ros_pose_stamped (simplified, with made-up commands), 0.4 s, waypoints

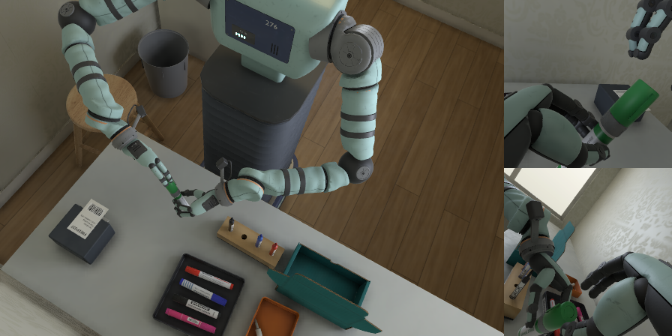R 469 -46 229, 1 48 -88, 35 82 46, 42, tips 13 12 104, 18 67 105, 3 66 105. L 473 1 144, 0 -84 -54, -100 0 0, 16, tips 12 -23 105, 18 -51 106, 3 -53 105. Base. Camera 803 296 1181, -44 -15 -89, -48 87 9
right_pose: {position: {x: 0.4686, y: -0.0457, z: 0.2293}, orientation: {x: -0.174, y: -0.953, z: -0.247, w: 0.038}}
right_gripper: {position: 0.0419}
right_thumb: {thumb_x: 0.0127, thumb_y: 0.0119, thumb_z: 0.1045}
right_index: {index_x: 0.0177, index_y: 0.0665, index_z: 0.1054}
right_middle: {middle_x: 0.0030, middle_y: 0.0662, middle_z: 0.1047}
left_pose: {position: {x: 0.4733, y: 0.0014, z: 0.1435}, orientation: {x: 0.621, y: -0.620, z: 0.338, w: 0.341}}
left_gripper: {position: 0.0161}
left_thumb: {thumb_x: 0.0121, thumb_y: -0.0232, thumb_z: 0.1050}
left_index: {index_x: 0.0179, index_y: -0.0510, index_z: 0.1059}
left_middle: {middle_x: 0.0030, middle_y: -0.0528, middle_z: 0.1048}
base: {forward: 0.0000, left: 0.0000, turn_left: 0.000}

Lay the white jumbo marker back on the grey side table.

right_pose: {position: {x: 0.4628, y: -0.0735, z: 0.2375}, orientation: {x: -0.174, y: -0.953, z: -0.246, w: 0.038}}
right_gripper: {position: 0.0497}
right_thumb: {thumb_x: 0.0127, thumb_y: 0.0079, thumb_z: 0.1045}
right_index: {index_x: 0.0177, index_y: 0.0705, index_z: 0.1054}
right_middle: {middle_x: 0.0030, middle_y: 0.0702, middle_z: 0.1057}
left_pose: {position: {x: 0.4673, y: 0.0001, z: 0.1287}, orientation: {x: 0.657, y: -0.654, z: 0.261, w: 0.267}}
left_gripper: {position: 0.0003}
left_thumb: {thumb_x: 0.0160, thumb_y: -0.0433, thumb_z: 0.0989}
left_index: {index_x: 0.0168, index_y: -0.0352, index_z: 0.0998}
left_middle: {middle_x: 0.0032, middle_y: -0.0493, middle_z: 0.1036}
base: {forward: -0.0002, left: -0.0008, turn_left: -0.001}
